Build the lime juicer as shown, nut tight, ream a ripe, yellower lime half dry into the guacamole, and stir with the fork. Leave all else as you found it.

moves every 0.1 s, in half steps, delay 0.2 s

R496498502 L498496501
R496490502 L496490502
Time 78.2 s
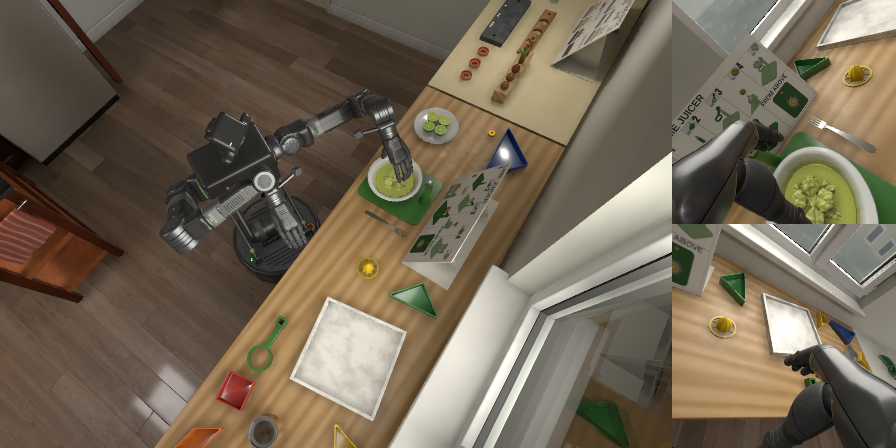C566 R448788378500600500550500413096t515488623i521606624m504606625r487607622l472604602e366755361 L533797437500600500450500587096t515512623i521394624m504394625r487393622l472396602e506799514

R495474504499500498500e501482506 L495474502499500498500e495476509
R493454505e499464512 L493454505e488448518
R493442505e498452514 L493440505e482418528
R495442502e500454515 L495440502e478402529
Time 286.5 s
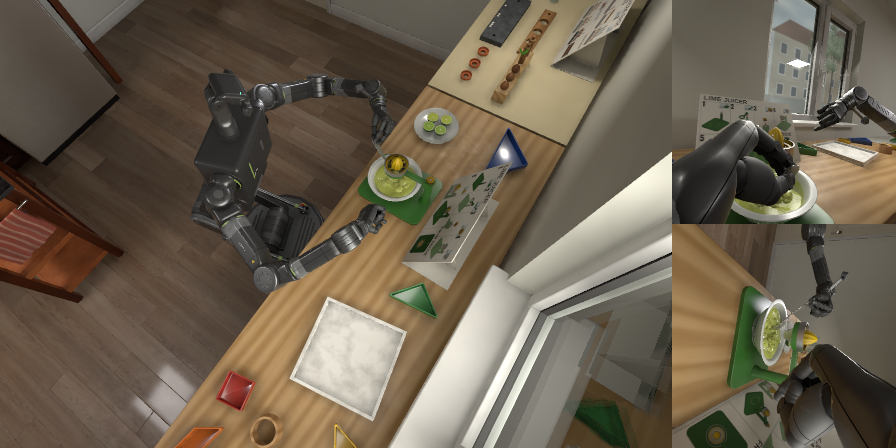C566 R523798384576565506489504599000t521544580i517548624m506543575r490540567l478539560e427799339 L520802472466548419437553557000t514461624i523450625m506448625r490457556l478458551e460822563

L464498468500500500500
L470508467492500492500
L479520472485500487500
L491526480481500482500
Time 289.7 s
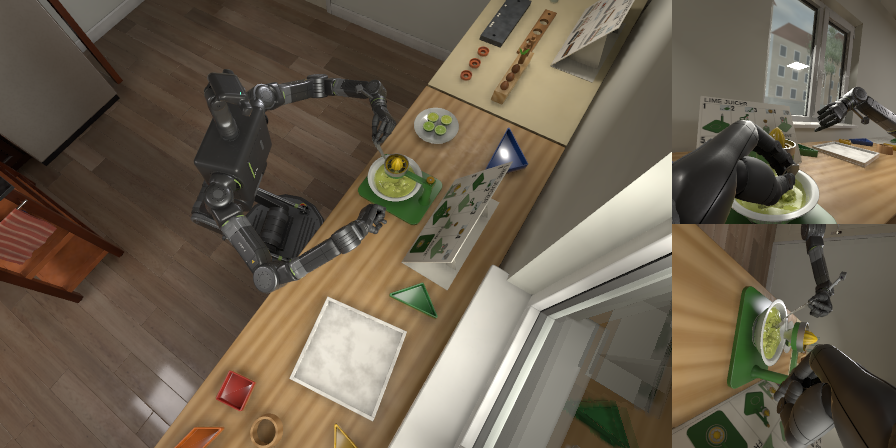C566 R523798384576565506489504599000t521544580i517548624m506543575r490540567l478539560e427799339 L521803472468547417439557555000t514461624i523449625m506448625r490457556l478458551e460822562

hold
hold
hold
hold
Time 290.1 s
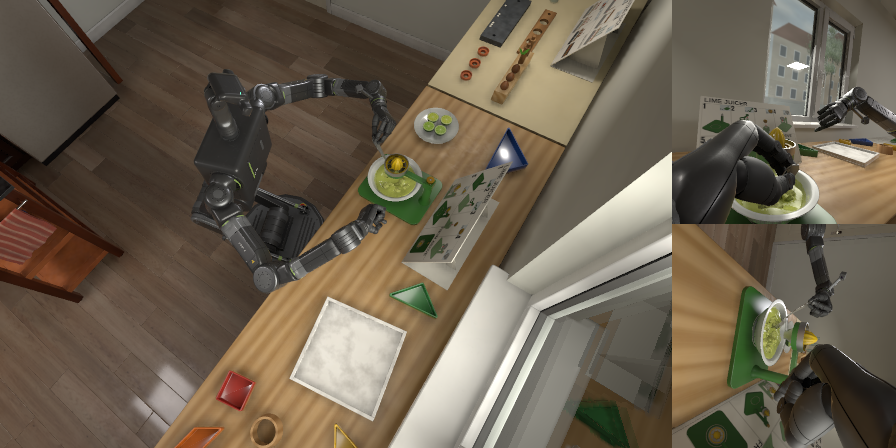C566 R523798384576565506489504599000t521544580i517548624m506543575r490540567l478539560e427799339 L521803472468547417439557555000t514461624i523449625m506448625r490457556l478458551e460822562

hold
hold
hold
hold
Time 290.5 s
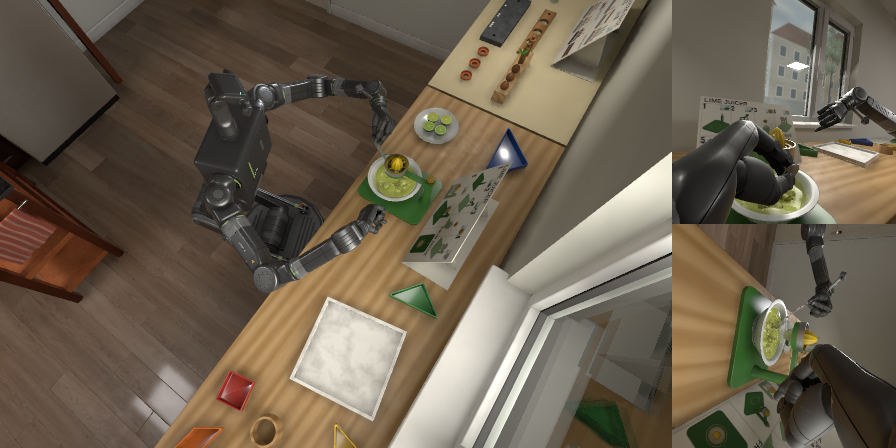C566 R523798384576565506489504599000t521544580i517548624m506543575r490540567l478539560e427799339 L521803472468547417439557555000t514461624i523449625m506448625r490457556l478458551e460822562

Li499507497
hold
hold
hold
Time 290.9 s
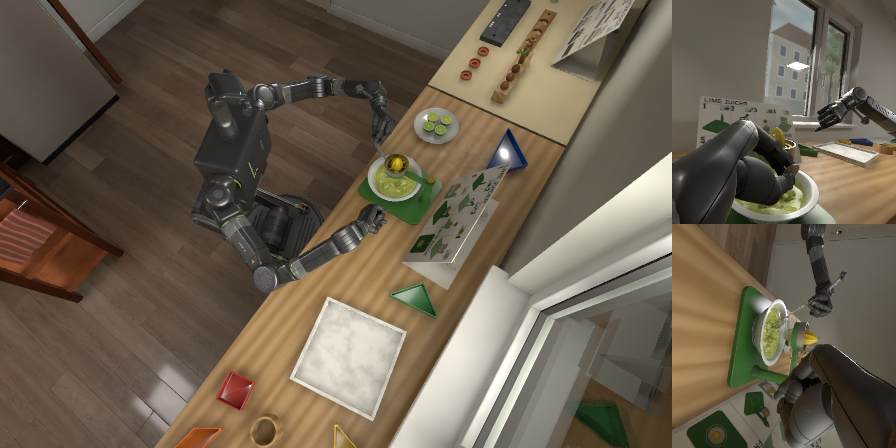C566 R523798384576565506489504599000t521544580i517548624m506543575r490540567l478539560e427799339 L521803472468547417439557555000t514461624i524449625m506448625r490457556l478458551e460822562

hold
hold
hold
hold
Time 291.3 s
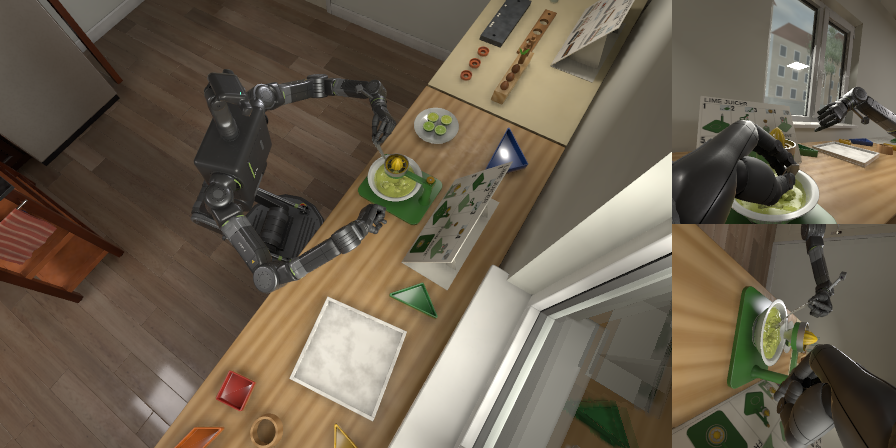C566 R523798384576565506489504599000t521544580i517548624m506543575r490540567l478539560e427799339 L521803472468547417439557555000t514461624i525449625m506448625r490457556l478458551e460822563

hold
hold
hold
hold
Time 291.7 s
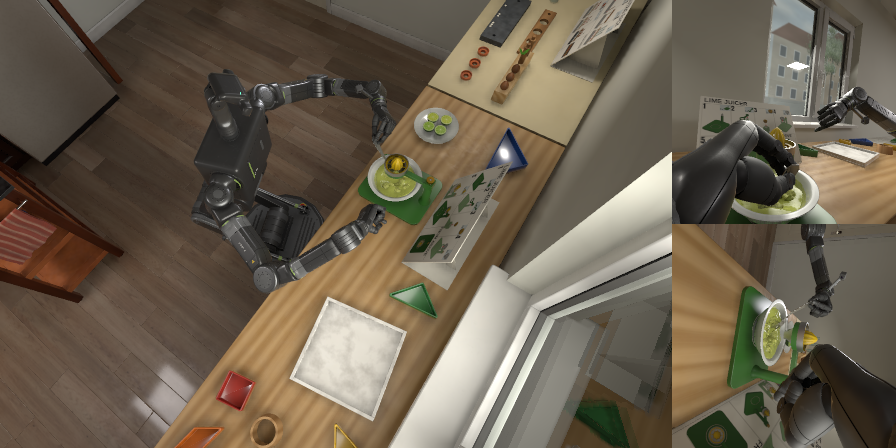C566 R523798384576565506489504599000t521544580i517548624m506543575r490540567l478539560e427799339 L521803472468547417439557555000t514461624i525449625m506448625r490457556l478458551e460822563

hold
hold
hold
hold
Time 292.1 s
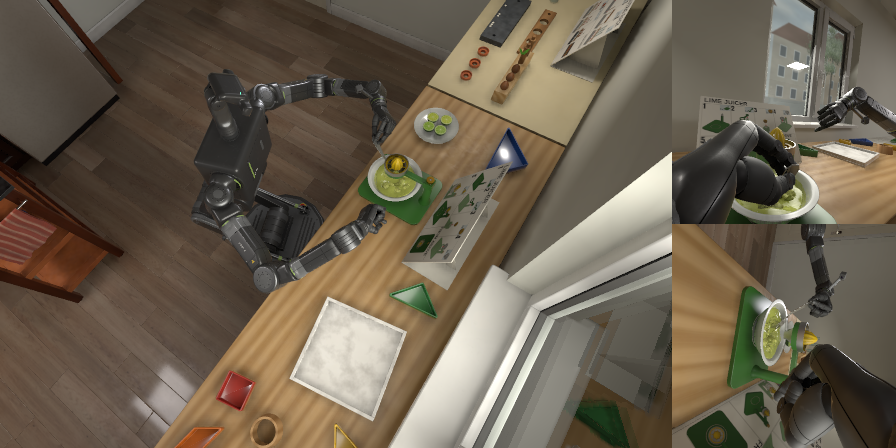C566 R523798384576565506489504599000t521544580i517548624m506543575r490540567l478539560e427799339 L521803472468547417439557555000t514461624i525449625m506448625r490457556l478458551e460822563

hold
hold
hold
hold
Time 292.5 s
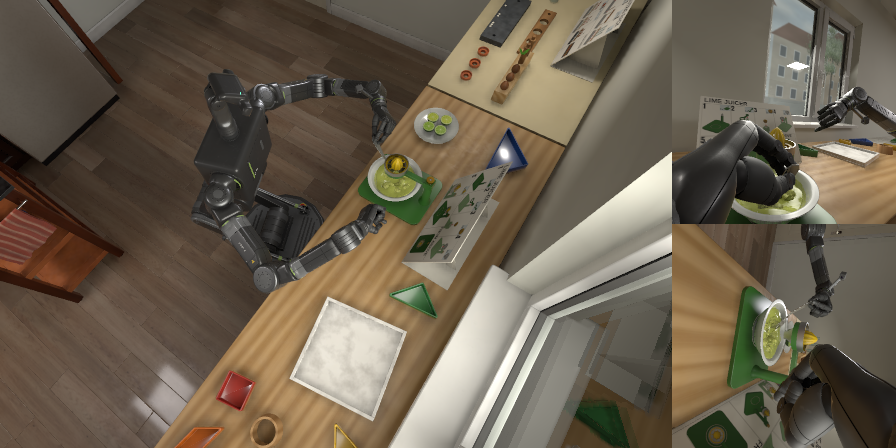C566 R523798384576565506489504599000t521544580i517548624m506543575r490540567l478539560e427799339 L521803472468547417439557555000t514461624i525449625m506448625r490457556l478458551e460822563

hold
hold
hold
hold
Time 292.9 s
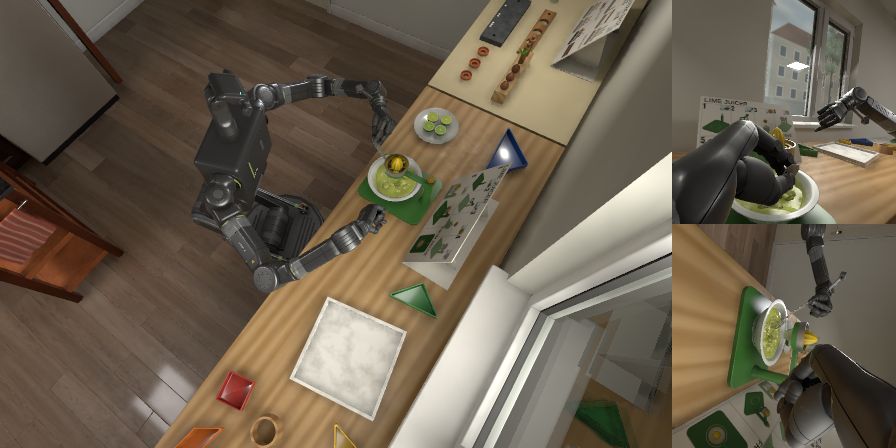C566 R523798384576565506489504599000t521544580i517548624m506543575r490540567l478539560e427799339 L521803472468547417439557555000t514461624i525449625m506448625r490457556l478458551e460822563

hold
hold
hold
hold
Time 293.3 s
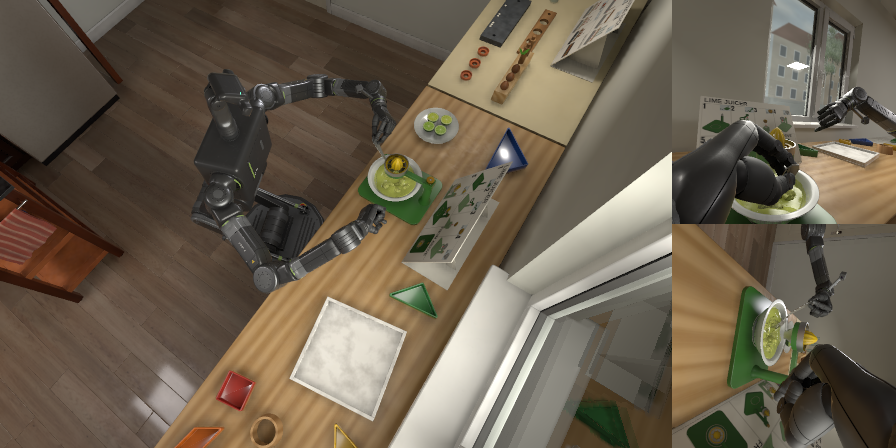C566 R523798384576565506489504599000t521544580i517548624m506543575r490540567l478539560e427799339 L521803472468547417439557555000t514461624i525449625m506448625r490457556l478458551e460822563

hold
hold
hold
hold
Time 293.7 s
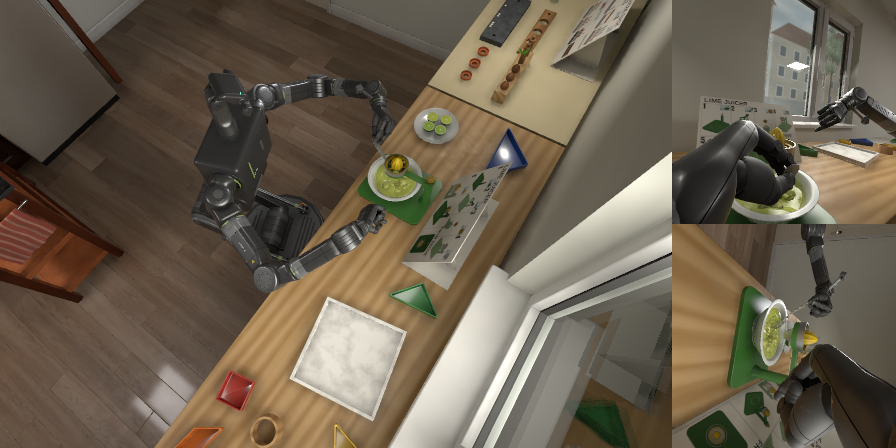C566 R523798384576565506489504599000t521544580i517548624m506543575r490540567l478539560e427799339 L521803472468547417439557555000t514461624i525449625m506448625r490457556l478458551e460822563

hold
hold
hold
hold
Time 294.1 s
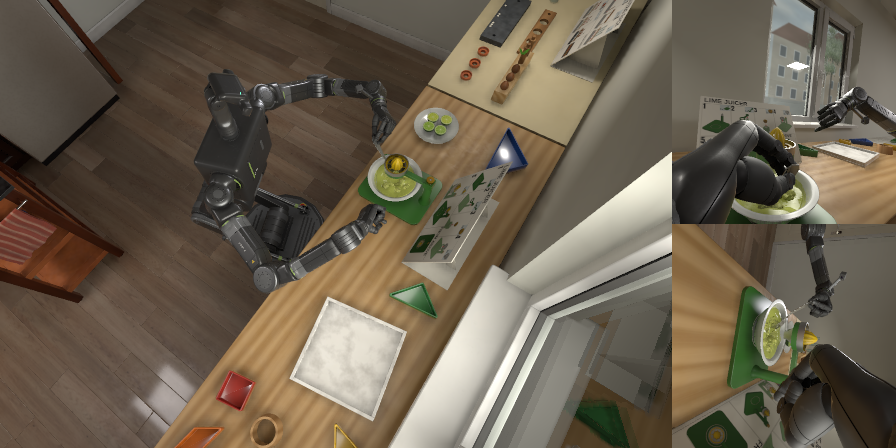C566 R523798384576565506489504599000t521544580i517548624m506543575r490540567l478539560e427799339 L521803472468547417439557555000t514461624i525449625m506448625r490457556l478458551e460822563

hold
hold
hold
hold
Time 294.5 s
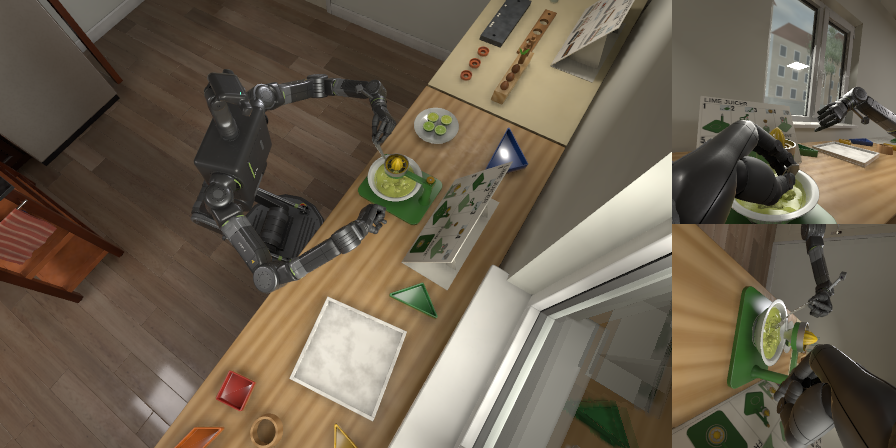C566 R523798384576565506489504599000t521544580i517548624m506543575r490540567l478539560e427799339 L521803472468547417439557555000t514461624i525449625m506448625r490457556l478458551e460822563

hold
hold
hold
hold
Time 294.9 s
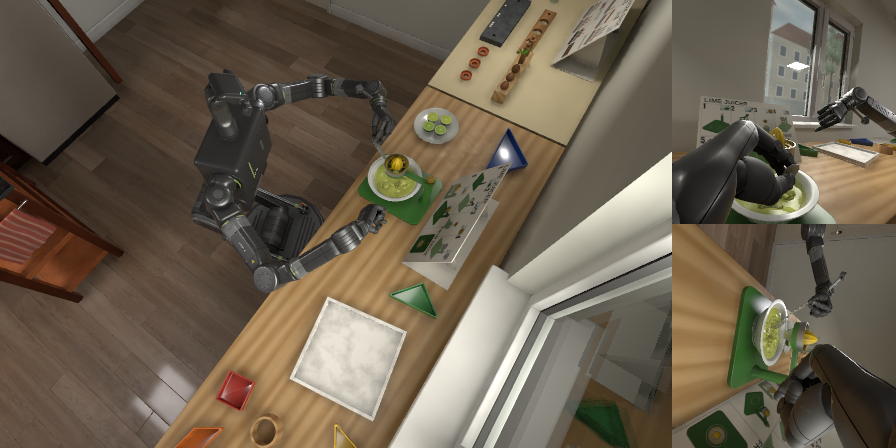C566 R523798384576565506489504599000t521544580i517548624m506543575r490540567l478539560e427799339 L521803472468547417439557555000t514461624i525449625m506448625r490457556l478458551e460822563

Lt503482493i497508497
hold
hold
hold
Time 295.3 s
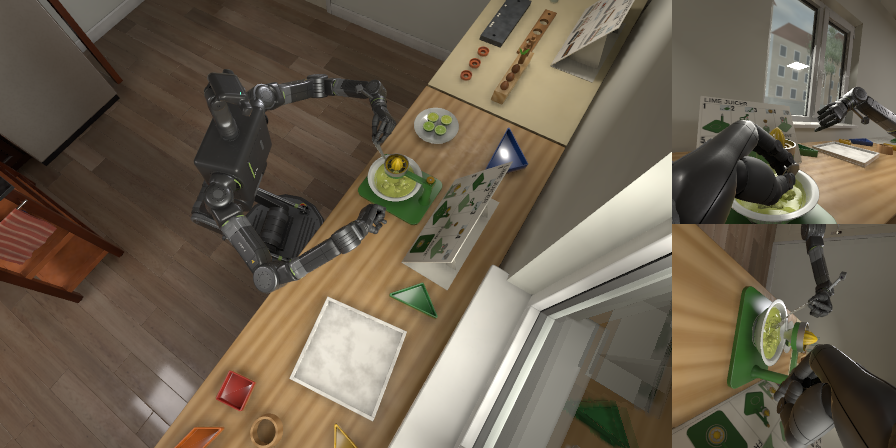C566 R523798384576565506489504599000t521544580i517548624m506543575r490540567l478539560e427799339 L521803472468547417439557555000t515461624i524449625m506448625r490457556l478458551e460822563

hold
hold
hold
hold
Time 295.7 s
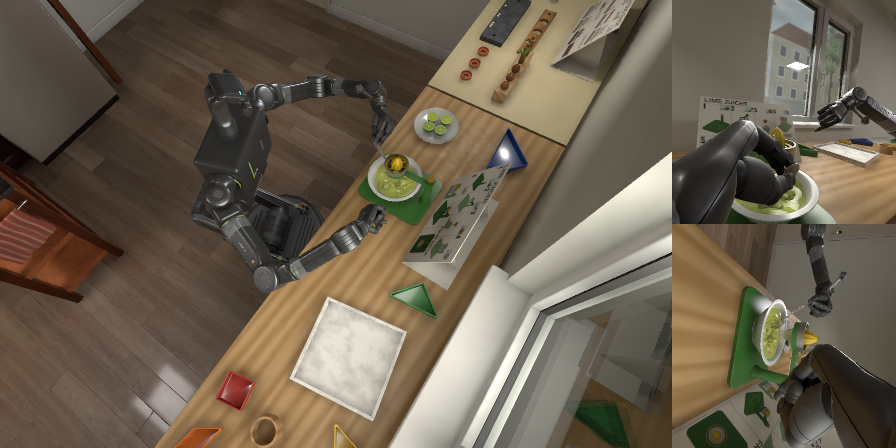C566 R523798384576565506489504599000t521544580i517548624m506543575r490540567l478539560e427799339 L521803472468547417439557555000t515461624i524449626m506448625r490457556l478458551e460822562

hold
hold
hold
hold
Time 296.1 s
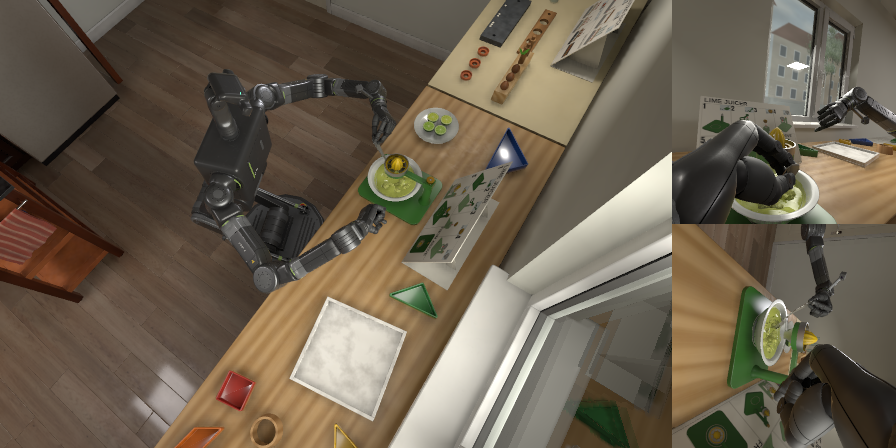C566 R523798384576565506489504599000t521544580i517548624m506543575r490540567l478539560e427799339 L521803472468547417439557555000t515461624i524449626m506448625r490457556l478458551e460822562

hold
hold
hold
hold
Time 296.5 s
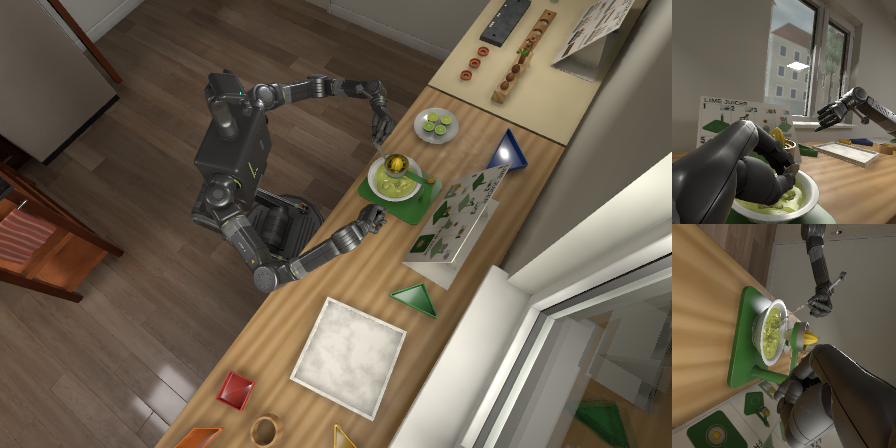C566 R523798384576565506489504599000t521544580i517548624m506543575r490540567l478539560e427799339 L521803472468547417439557555000t515461624i524449626m506448625r490457556l478458551e460822562

hold
hold
hold
hold
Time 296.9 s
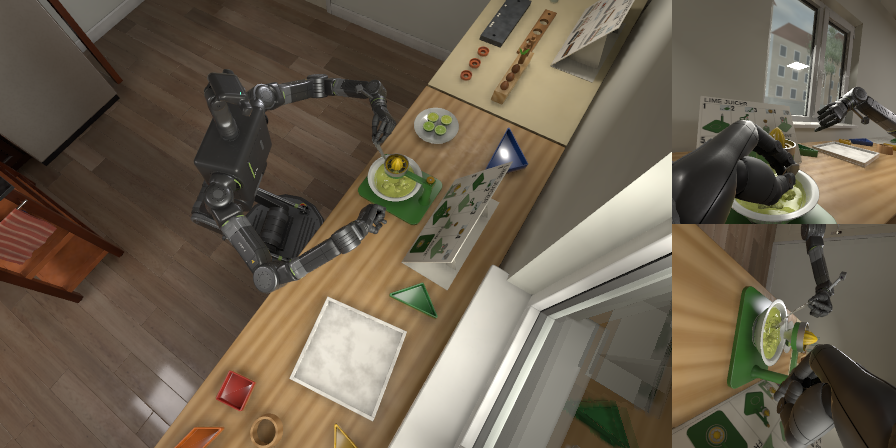C566 R523798384576565506489504599000t521544580i517548624m506543575r490540567l478539560e427799339 L521803472468547417439557555000t515461624i524449626m506448625r490457556l478458551e460822562

hold
hold
hold
hold
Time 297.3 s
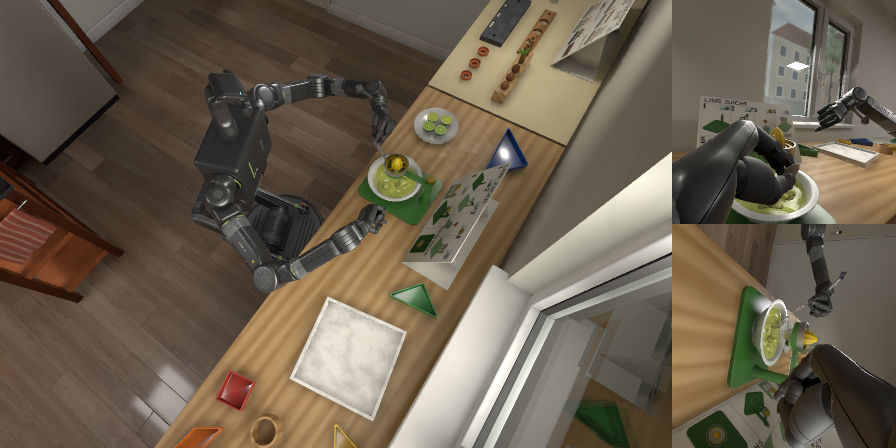C566 R523798384576565506489504599000t521544580i517548624m506543575r490540567l478539560e427799339 L521803472468547417439557555000t515461624i524449626m506448625r490457556l478458551e460822562

hold
hold
hold
hold
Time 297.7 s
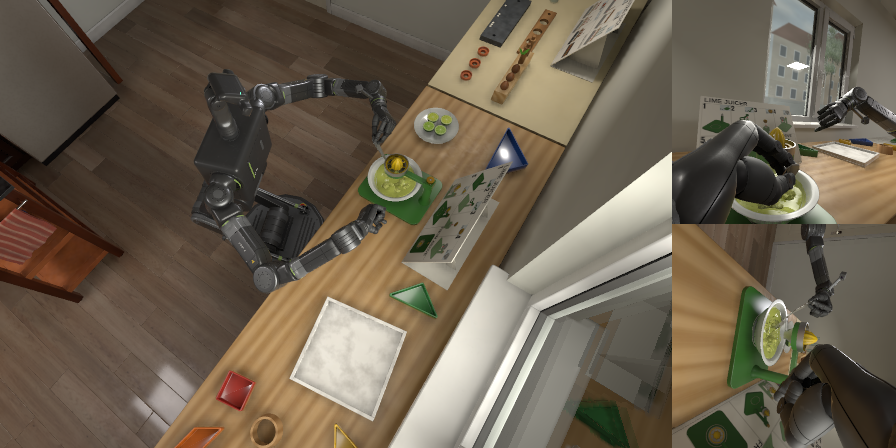C566 R523798384576565506489504599000t521544580i517548624m506543575r490540567l478539560e427799339 L521803472468547417439557555000t515461624i524449626m506448625r490457556l478458551e460822562

hold
hold
hold
hold
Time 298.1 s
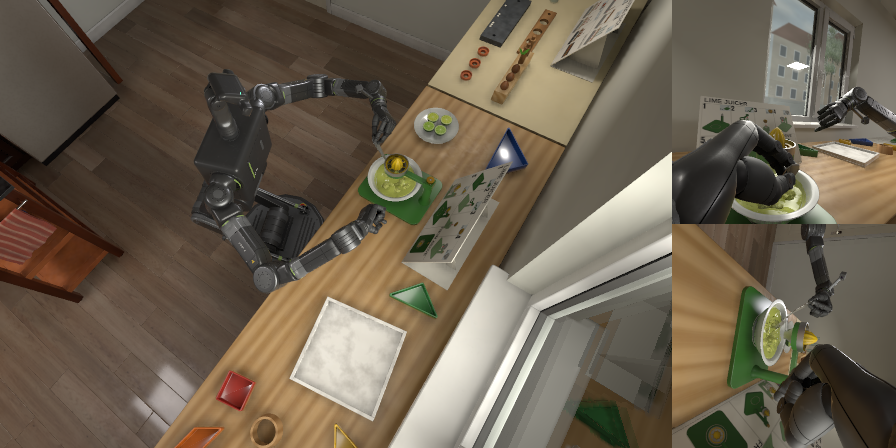C566 R523798384576565506489504599000t521544580i517548624m506543575r490540567l478539560e427799339 L521803472468547417439557555000t515461624i524449626m506448625r490457556l478458551e460822562

hold
hold
hold
hold
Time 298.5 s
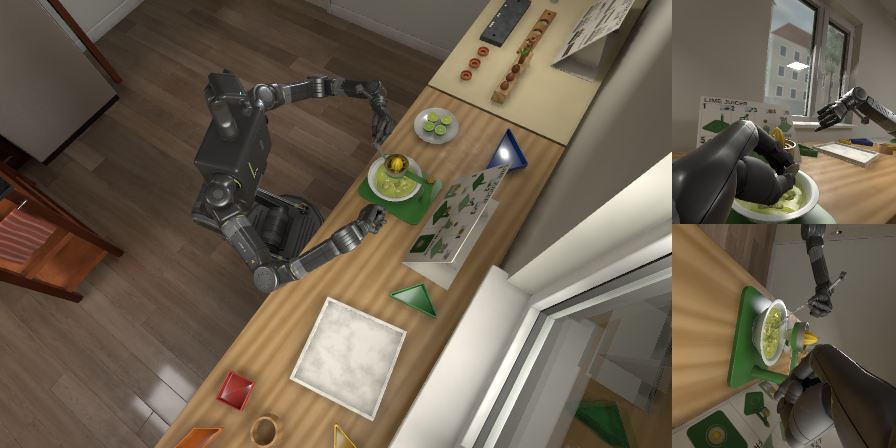C566 R523798384576565506489504599000t521544580i517548624m506543575r490540567l478539560e427799339 L521803472468547417439557555000t515461624i524449626m506448625r490457556l478458551e460822562

hold
hold
hold
hold
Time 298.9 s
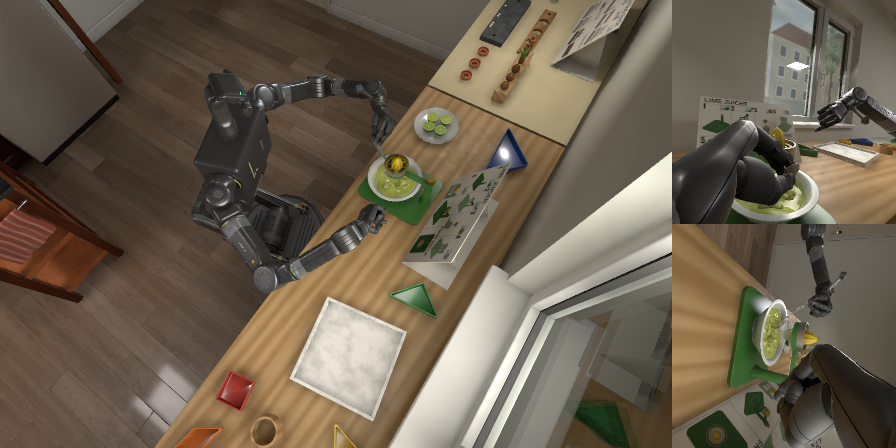C566 R523798384576565506489504599000t521544580i517548624m506543575r490540567l478539560e427799339 L521803472468547417439557555000t515461624i524449626m506448625r490457556l478458551e460822562

hold
hold
hold
hold
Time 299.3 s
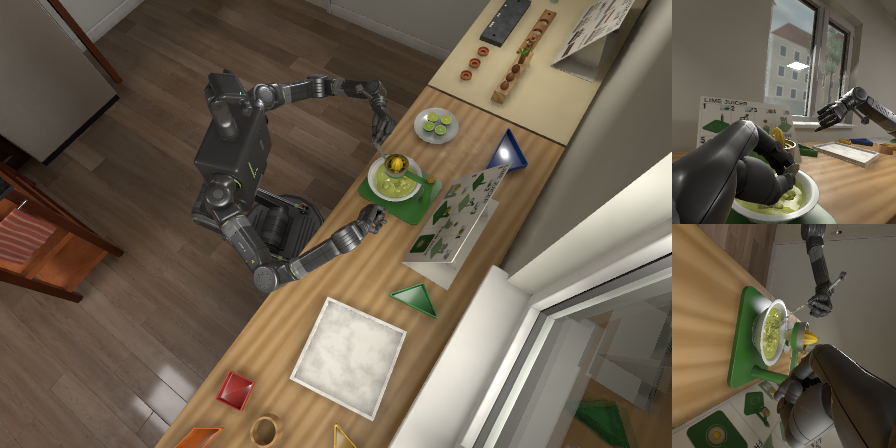C566 R523798384576565506489504599000t521544580i517548624m506543575r490540567l478539560e427799339 L521803472468547417439557555000t515461624i524449626m506448625r490457556l478458551e460822562

hold
hold
hold
hold
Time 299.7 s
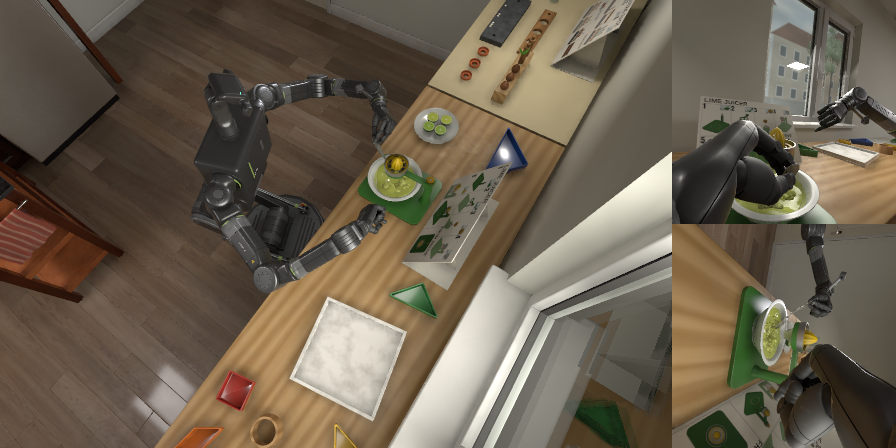C566 R523798384576565506489504599000t521544580i517548624m506543575r490540567l478539560e427799339 L521803472468547417439557555000t515461624i524449626m506448625r490457556l478458551e460822562

hold
hold
hold
hold
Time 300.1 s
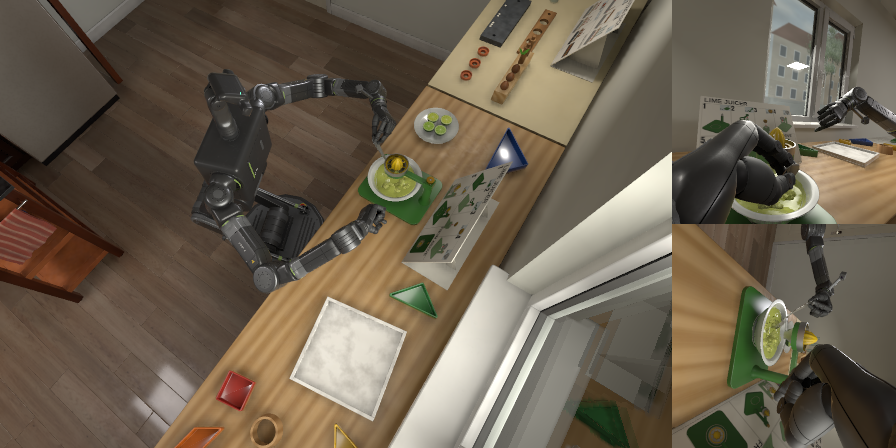C566 R523798384576565506489504599000t521544580i517548624m506543575r490540567l478539560e427799339 L521803472468547417439557555000t515461624i524449626m506448625r490457556l478458551e460822562

hold
hold
hold
hold
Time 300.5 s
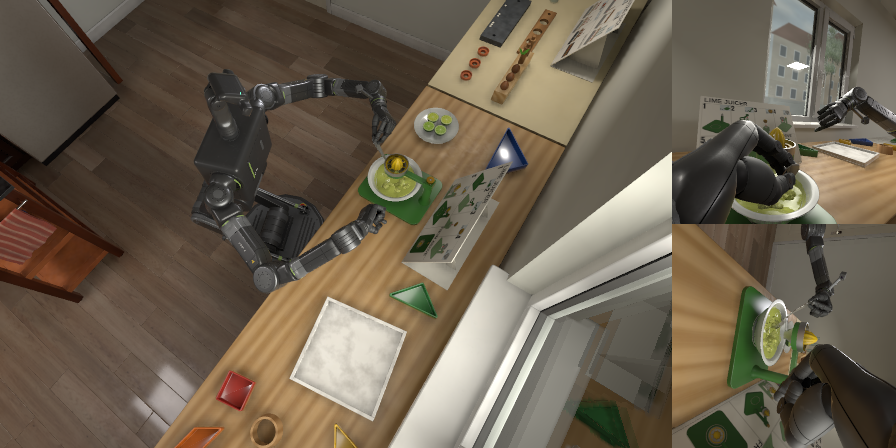C566 R523798384576565506489504599000t521544580i517548624m506543575r490540567l478539560e427799339 L521803472468547417439557555000t515461624i524449626m506448625r490457556l478458551e460822562

hold
hold
hold
hold
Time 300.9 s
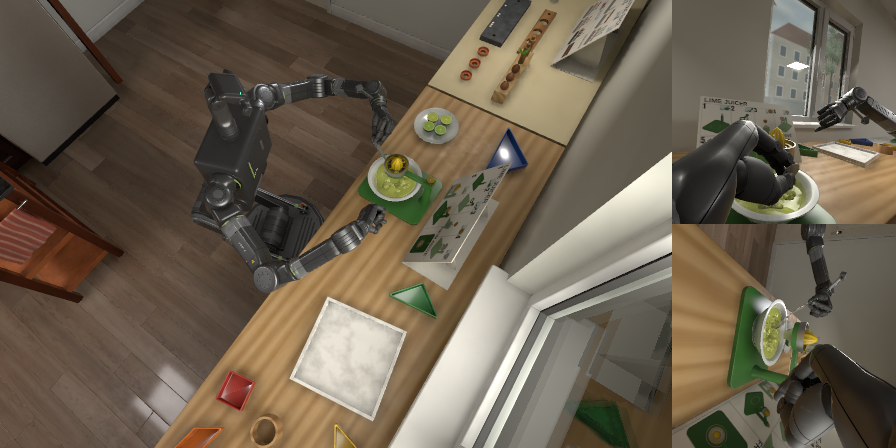C566 R523798384576565506489504599000t521544580i517548624m506543575r490540567l478539560e427799339 L521803472468547417439557555000t515461624i524449626m506448625r490457556l478458551e460822562

hold
hold
hold
hold
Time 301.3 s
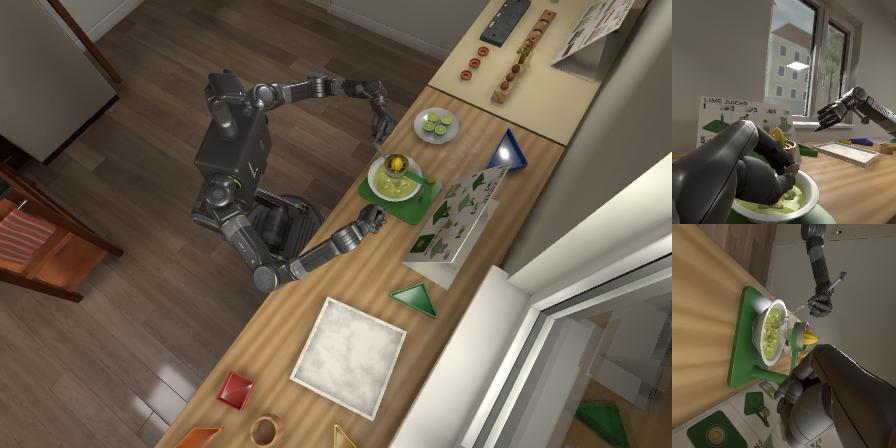C566 R523798384576565506489504599000t521544580i517548624m506543575r490540567l478539560e427799339 L521803472468547417439557555000t515461624i524449626m506448625r490457556l478458551e460822562

hold
hold
hold
hold
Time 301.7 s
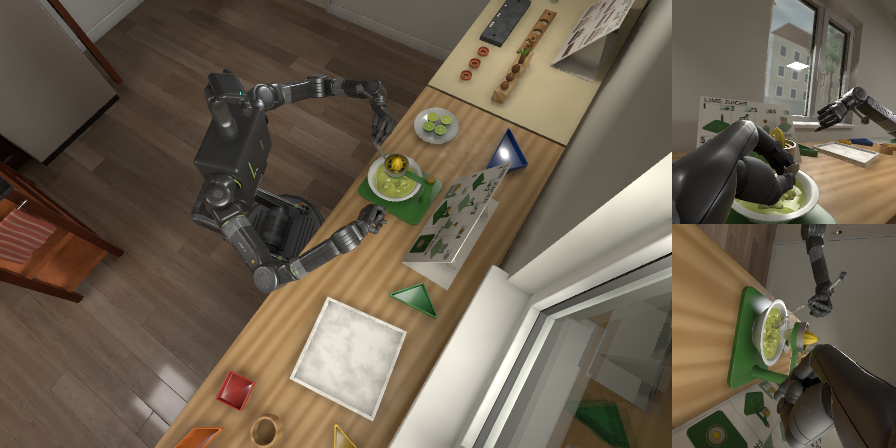C566 R523798384576565506489504599000t521544580i517548624m506543575r490540567l478539560e427799339 L521803472468547417439557555000t515461624i524449626m506448625r490457556l478458551e460822562

hold
hold
hold
hold
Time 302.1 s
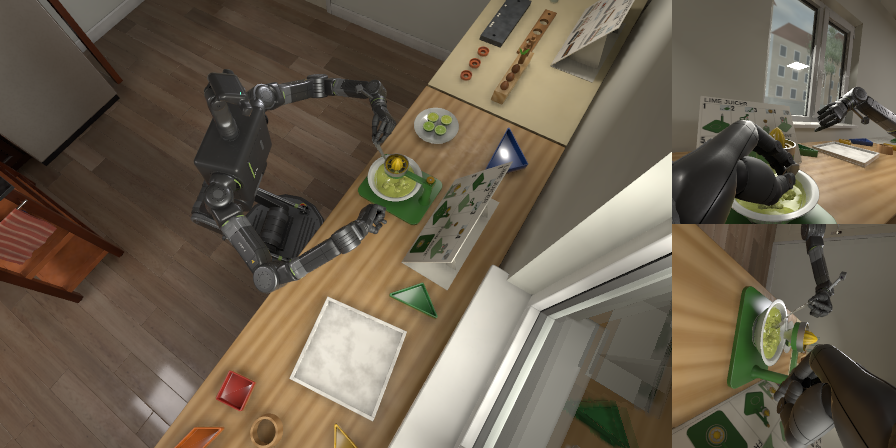C566 R523798384576565506489504599000t521544580i517548624m506543575r490540567l478539560e427799339 L521803472468547417439557555000t515461624i524449626m506448625r490457556l478458551e460822562

hold
hold
hold
hold
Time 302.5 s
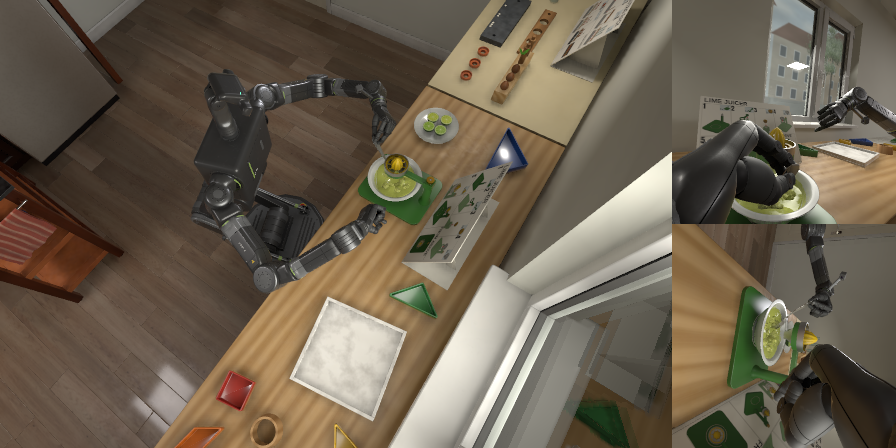C566 R523798384576565506489504599000t521544580i517548624m506543575r490540567l478539560e427799339 L521803472468547417439557555000t515461624i524449626m506448625r490457556l478458551e460822562

hold
hold
hold
hold
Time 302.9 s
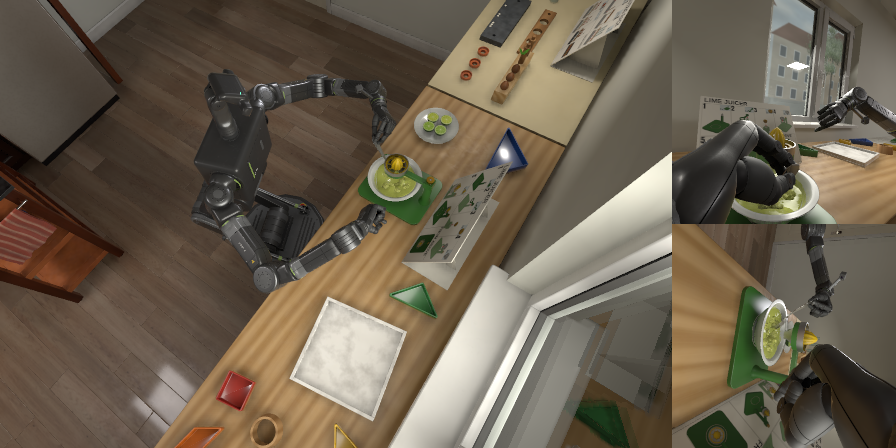C566 R523798384576565506489504599000t521544580i517548624m506543575r490540567l478539560e427799339 L521803472468547417439557555000t515461624i524449626m506448625r490457556l478458551e460822562

hold
hold
hold
hold
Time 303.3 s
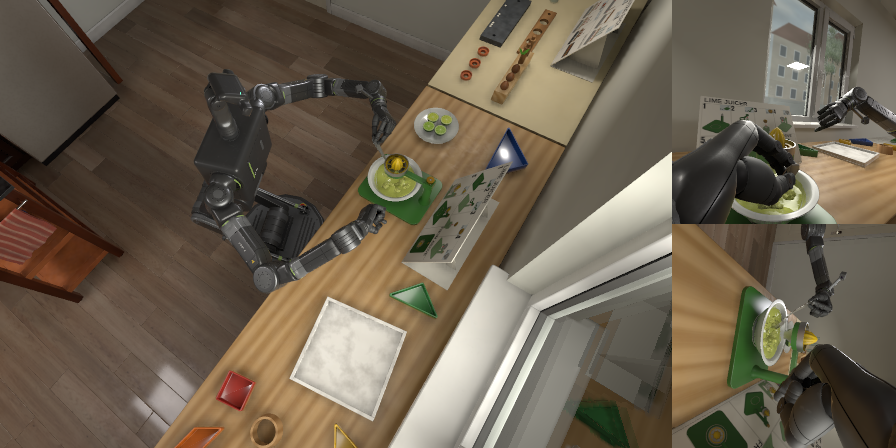C566 R523798384576565506489504599000t521544580i517548624m506543575r490540567l478539560e427799339 L521803472468547417439557555000t515461624i524449626m506448625r490457556l478458551e460822562

hold
hold
hold
hold
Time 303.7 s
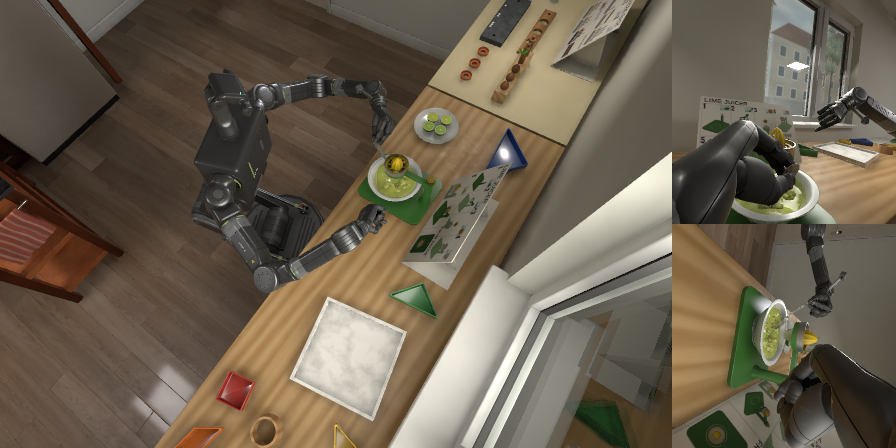C566 R523798384576565506489504599000t521544580i517548624m506543575r490540567l478539560e427799339 L521803472468547417439557555000t515461624i524449626m506448625r490457556l478458551e460822562

hold
hold
hold
hold
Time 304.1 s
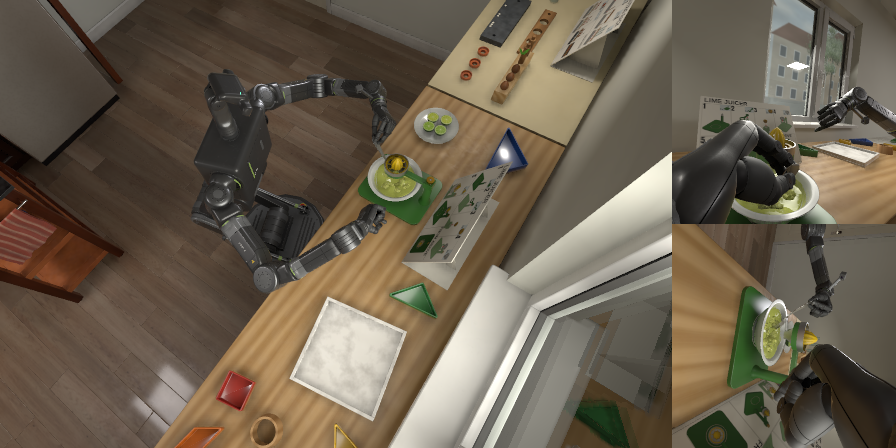C566 R523798384576565506489504599000t521544580i517548624m506543575r490540567l478539560e427799339 L521803472468547417439557555000t515461624i524449626m506448625r490457556l478458551e460822562

hold
hold
hold
hold
